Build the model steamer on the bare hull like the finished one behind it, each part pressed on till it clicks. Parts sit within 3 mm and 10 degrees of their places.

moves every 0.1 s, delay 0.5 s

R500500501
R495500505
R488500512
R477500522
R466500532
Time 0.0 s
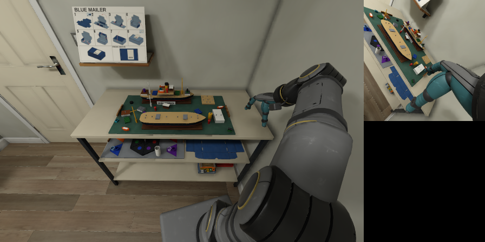C544 R569587348500600500475500597081t513490603i518589604m503590605e532551262 E486544

R456500541
R448500547
R447500548
R450500545
R462500535
R477500522
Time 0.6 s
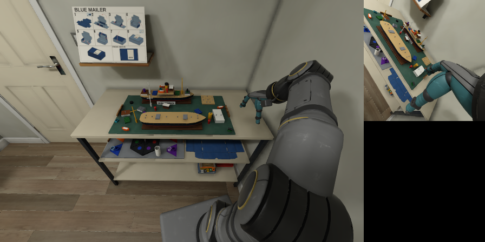C544 R564587353500600500475500597081t513490603i518589604m503590605e532551263 E486544

hold
hold
hold
hold
hold
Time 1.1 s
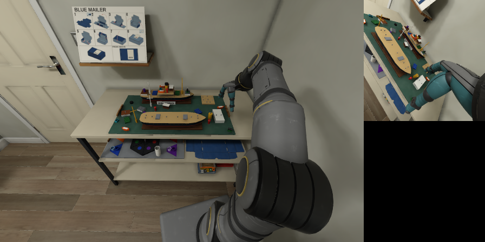C544 R545587370500600500475500597081t513490603i518589604m503590605e533550271 E486544

B503498498
B512495492
B524489484
B537483476
B546477469
R501500502 B554473464
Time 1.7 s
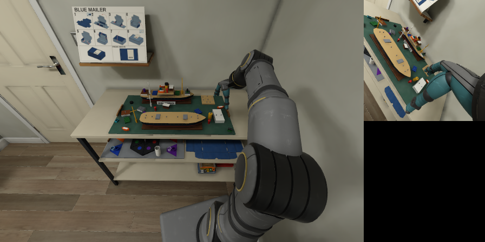C544 R543587372500600500475500597081t513490603i518589604m503590605e533550272 E486544

B558471461
B561470459
B560471459
B556472462
B550476467
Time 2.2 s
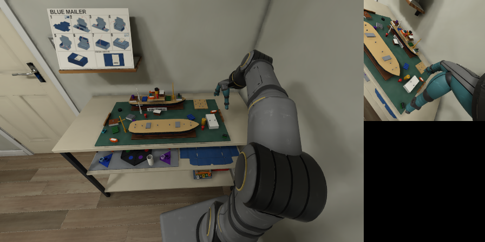C543 R543585374500600500477500597081t513490603i518589604m503590605e531549271 E486544

B541480472
B531486479
B518491487
hold
hold
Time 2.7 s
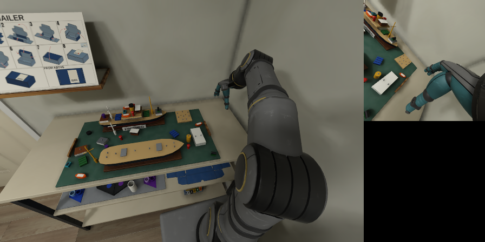C543 R549580375500600500476500597081t513490603i518589604m503590605e537544272 E486544

hold
hold
hold
E504500
E520500
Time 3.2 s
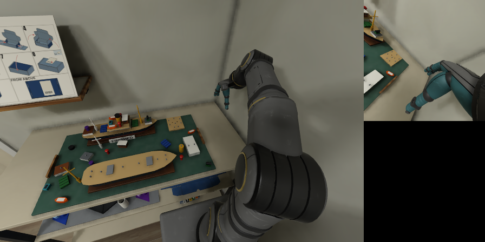C544 R540585372500600500475500597081t513490603i518589604m503590605e530548272 E486544

E537500
E543500
hold
hold
hold
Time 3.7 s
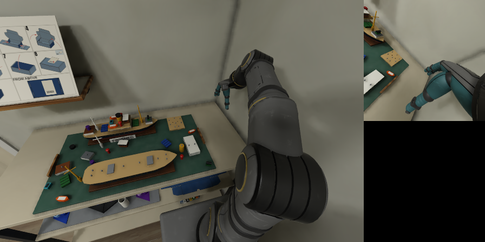C543 R544580372500600500475500597081t513490603i518589604m503590605e535543272 E486544

hold
hold
hold
hold
R494507498500495500500t500501500i500499500m500499500
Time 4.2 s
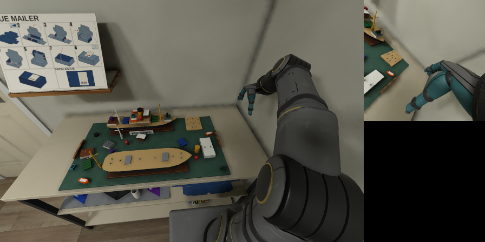C543 R567585361500600500492500600081t513490603i518589604m503590605e541548264 E495544

R486516495501488500500
R474528491501479500500
R465538488502471501500
R457547485502464501500
R452553483502460501500
R449555482502458502500
R448557482501457502500
R448557482501457502500
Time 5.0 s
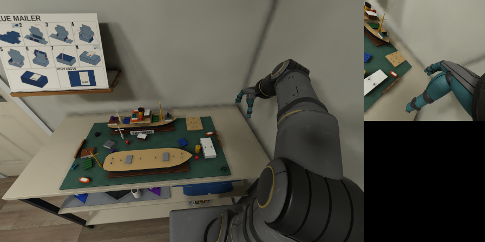C543 R565588359500600501483499599081t513491603i518588604m503589605e540548262 E495544

R450558483501458502500
R453561484501461502500
R459564485501465502500
R468563489501473502500
R478559492501482502500
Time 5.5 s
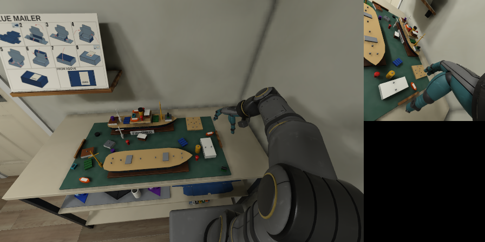C543 R547608353498600503437496578081t513491603i518588604m503589605e540548261 E495544

R488547496500490501500
R495536498500495500500
R499521499
hold
hold
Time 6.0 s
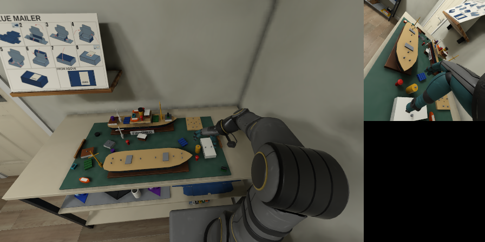C543 R529632347494600502408494538081t513491603i518588604m503589605e542549272 E495544

hold
hold
hold
hold
hold
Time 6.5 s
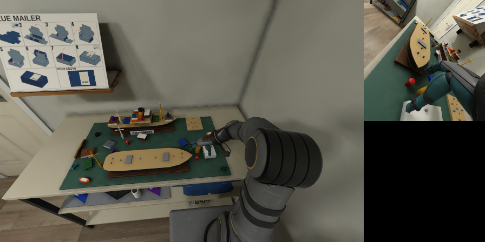C543 R526645346493600502405493529081t513491603i518588604m503589605e543551280 E495544

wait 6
R501502502
R501505503500500501500
R501513503
R501521502
R501525500
R501525500
R500518501
R500511502
R499504504
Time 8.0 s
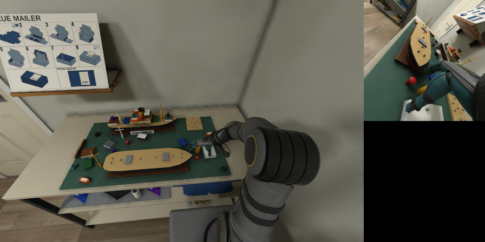C543 R526647346493600502405493529081t513491603i518588604m503589605e544552282 E495544

R500501505
R499500506
R500500506
R499500507
R500500507
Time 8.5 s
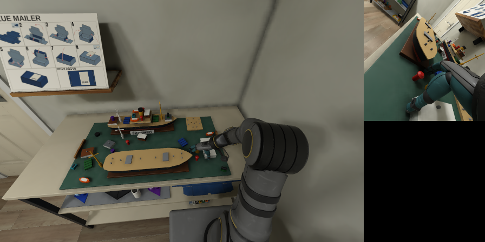C543 R526655346493600502405493529081t513491603i518588604m503589605e545554287 E495544

R499500507
R500500506
hold
R500499502
R500497500
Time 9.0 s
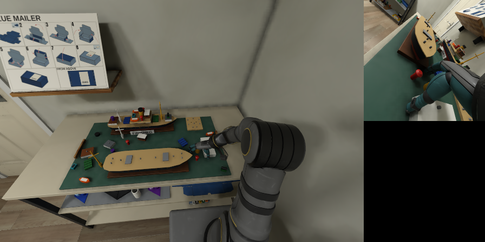C543 R526655349493600502405493529081t513491603i518588604m503589605e545555289 E495544

R501492498t500500499
R501479498t500499500
R501467498t500499500
R500469499
R500479500
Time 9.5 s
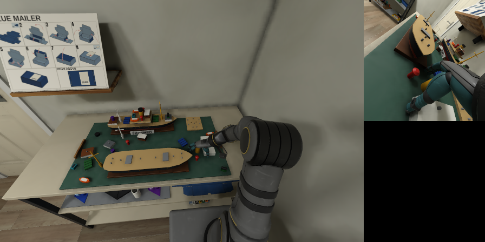C543 R526655350493600502405493529081t513491603i518588604m503589605e545556290 E495544

hold
hold
hold
hold
hold
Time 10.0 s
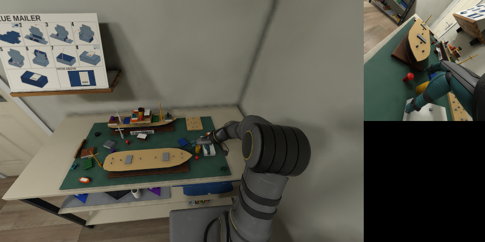C543 R526648350493600502405493529081t513490603i518588604m503589605e544553285 E495544

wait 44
R505495504500497499500t500501501m500499500
R510490510500493498500
R520487520500485497500
R528490529499478496500
R533498533499474495500
R532507531499475495500
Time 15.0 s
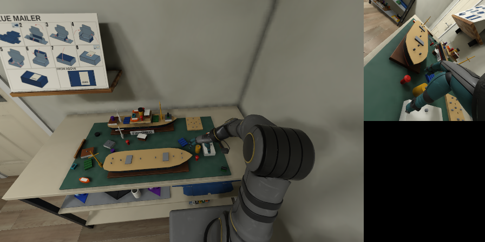C543 R526645350493600502405493529081t513490603i518588604m503589605e544553284 E495544

R524514522500482496500
R514516513500489497500
R506513506
hold
hold
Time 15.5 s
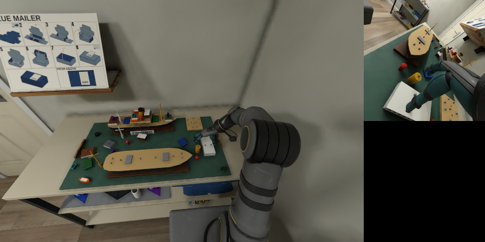C543 R534642358497600500400497506081t513491604i518588604m503588605e546556292 E495544

hold
hold
hold
hold
hold
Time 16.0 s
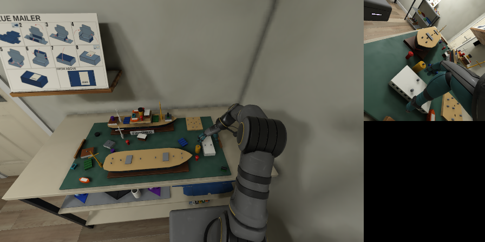C543 R539647363500600500400500493081t513491604i518588604m503588605e549563301 E495544

hold
R500504500t500505501i500492501m500495500
R500508500500500501500
R500513500i500493501m500495500
R500515500t500504500i500495500m500495500
R500514500i500495500m500495500
R500513500i500496500m500495500
Rt500501499i500495500m500495500
Rt500504500i500495500m500495500
Rt500505500i500495500m500495500
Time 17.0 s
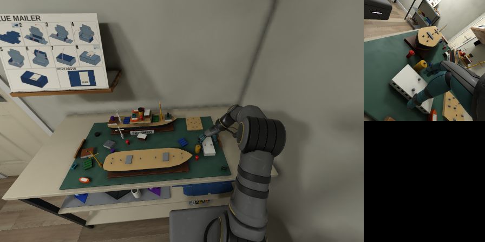C543 R539649363500600500400500493074t513495605i518580605m503583605e549564302 E495544

Rt500505500i500495500m500495500
Rt500504500i500495500m500495500
Rt500499500i500501500m500495500
Rt500501500i500500499m499500500
Rt500506500i500497500m500500499
